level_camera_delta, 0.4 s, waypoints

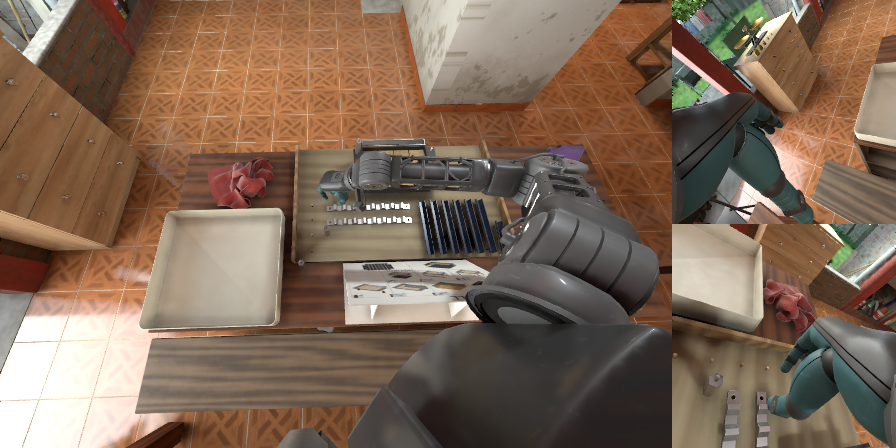R -9 670 353, 2 100 1, -91 1 41, 20, tips 15 23 124, 15 72 125, 6 44 74, -10 40 66. L -507 337 -254, 0 100 0, 77 0 -64, 96, tips 15 12 123, 21 -106 124, 4 -106 125, -13 -107 122. Base. Head -50 68. Camera 1659, 0 93 37, 100 0 0

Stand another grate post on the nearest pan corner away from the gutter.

R479536442499492500501t500500500i499500500m500500499r500500499 L500500500 B500500500
